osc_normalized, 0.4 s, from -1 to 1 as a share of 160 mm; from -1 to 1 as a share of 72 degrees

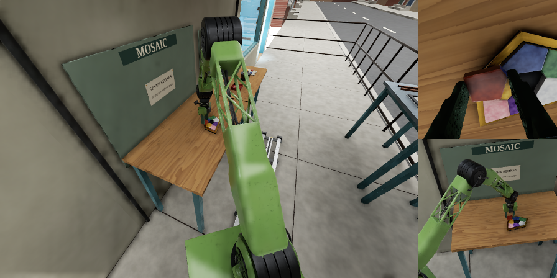R 918 -16 906, -1 0 -100, 77 -63 -1, 50. Base. Head -14 44. Camera 20 175 1610, 70 -17 -70, -24 -97 0

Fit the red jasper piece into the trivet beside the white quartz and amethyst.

[0.127, -0.311, -0.058, 0.001, -0.007, -0.078, 0.14, 0.000, 0.000, 0.000, 0.000, 0.000]
